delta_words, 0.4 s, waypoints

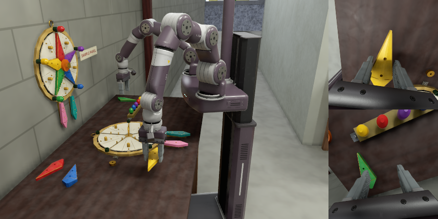R -273 547 1695, 0 100 -1, -37 -1 -93, 64. L -52 548 876, -1 100 0, -98 -1 22, 46. Base. Camera 642, -1 37 93, 100 2 0

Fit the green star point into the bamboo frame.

R down 25 away 74 ccw 4 L away 1 close 5 B500500500
